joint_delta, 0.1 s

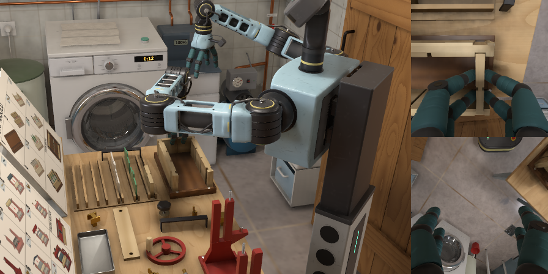R joints 84 35 -60 80 -100 115 132, 538 -207 229, 0 0 -100, 0 100 0, 112, tips 19 -66 131, 19 66 131, -19 66 131, -19 -66 131. L joints 85 24 -92 93 -94 86 27, 465 47 74, -1 -1 -100, 74 -67 -1, 5, tips 19 11 130, 19 -10 130, -19 -10 131, -19 12 130. Torso joints 705. Base. Camera -449 1347 955, 46 -75 -48, -84 -54 4

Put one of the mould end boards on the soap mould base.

L494500496498494494500495t500481490i500531480m500532479r500469480 B500500500
